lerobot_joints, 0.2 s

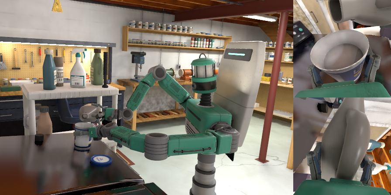R joints 137 -2 21 104 22 62 73, 703 -159 212, 100 -6 0, -1 -13 99, 94. L joints 92 21 83 82 23 24 69, 739 -11 143, 78 -58 -24, -61 -79 -8, 102. Torso joints 241. Base. Camera 535 1350 629, -11 -97 -20, -99 10 5
{"right_j1.pos": 137.0, "right_j2.pos": -1.8, "right_j3.pos": 21.3, "right_j4.pos": 103.8, "right_j5.pos": 22.3, "right_j6.pos": 62.4, "right_j7.pos": 72.7, "right_grip.pos": 81, "left_j1.pos": 92.2, "left_j2.pos": 21.0, "left_j3.pos": 83.1, "left_j4.pos": 81.6, "left_j5.pos": 23.1, "left_j6.pos": 24.4, "left_j7.pos": 69.1, "left_grip.pos": 88, "t1.pos": 241.4, "forward.pos": 0.0, "left.pos": 0.0, "turn_left.pos": 0.0}

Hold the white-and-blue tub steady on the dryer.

{"right_j1.pos": 138.0, "right_j2.pos": -2.6, "right_j3.pos": 20.4, "right_j4.pos": 104.1, "right_j5.pos": 22.3, "right_j6.pos": 62.2, "right_j7.pos": 70.8, "right_grip.pos": 72, "left_j1.pos": 92.0, "left_j2.pos": 21.0, "left_j3.pos": 83.2, "left_j4.pos": 81.7, "left_j5.pos": 22.7, "left_j6.pos": 24.6, "left_j7.pos": 69.1, "left_grip.pos": 83, "t1.pos": 241.6, "forward.pos": 0.0, "left.pos": 0.2, "turn_left.pos": 0.0}
